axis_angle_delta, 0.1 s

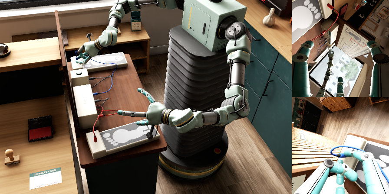R 649 -366 75, 71 -39 -58, -51 29 -81, 29, tips 0 28 100, 17 9 144, -18 10 145. L 630 284 231, 44 -85 -28, 86 30 42, 142, tips 0 82 147, 71 -41 147, -71 -41 147. Base. Camera 1048 1058 1122, -38 -62 -68, -87 50 3

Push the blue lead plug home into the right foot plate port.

right position: 0.0 0.0 0.0; gripper: 3.0; thumb: 0.0 0.0 0.2; index: 0.1 0.1 0.2; middle: 0.0 0.0 0.1
left position: 0.0 0.0 0.0; rotation: -0.88 0.48 0.02 0.1
